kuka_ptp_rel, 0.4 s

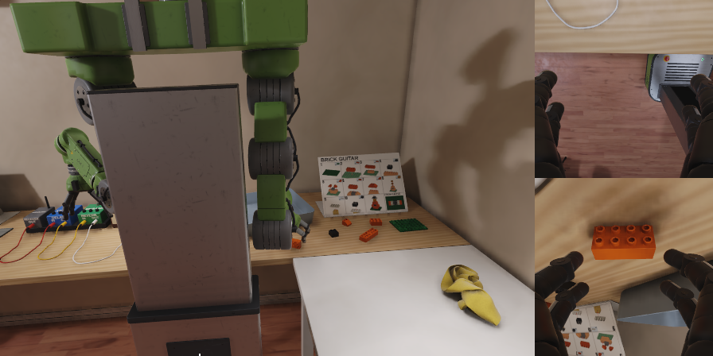R joints 8 -29 3 113 148 67 98, 379 -289 54, 47 -27 -84, 49 87 0, 79, tips 18 -48 147, 18 47 147, -18 47 147, -18 -47 147. L joints 48 -37 73 81 72 -161 114, 292 433 238, 0 0 -100, 0 -100 0, 126, tips 18 74 147, 18 -74 147, -18 -74 147, -18 74 147. Torso joints 844. Base. Camera -678 -144 673, 94 -4 -33, -6 -100 -4

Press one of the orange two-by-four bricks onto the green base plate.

R: PTP_REL {A1 0.23, A2 1.84, A3 -1.23, A4 -3.61, A5 0.75, A6 -3.58, A7 1.76}
R: GRIP(65.3)
R: SET_thumb({thumb_x 0.0, thumb_y 5.4, thumb_z 0.0})
R: SET_index({index_x 0.0, index_y -6.9, index_z 0.0})
R: SET_middle({middle_x 0.0, middle_y -6.9, middle_z 0.0})
R: SET_ring({ring_x 0.0, ring_y 6.9, ring_z 0.0})
L: PTP_REL {A1 -0.02, A2 0.05, A3 -0.03, A4 -0.04, A5 -0.02, A6 0.01, A7 0.01}
